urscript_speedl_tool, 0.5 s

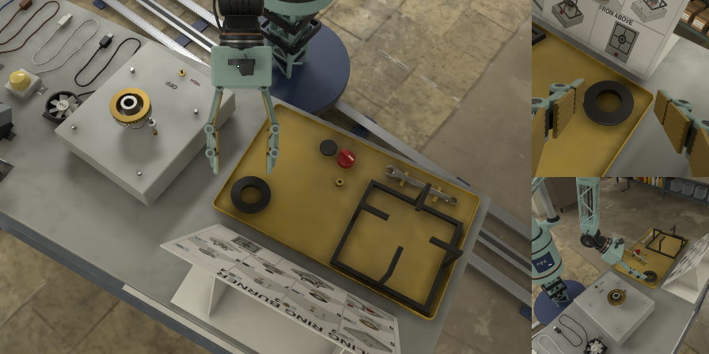R -29 962 489, 1 65 -76, -100 0 -1, 97. Camera 1833, 2 90 43, 100 -2 0

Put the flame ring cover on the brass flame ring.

speedl(in_tool([-0.020, -0.028, 0.079, -0.01, 0.03, -0.01]), a=5)
rq_move(114)
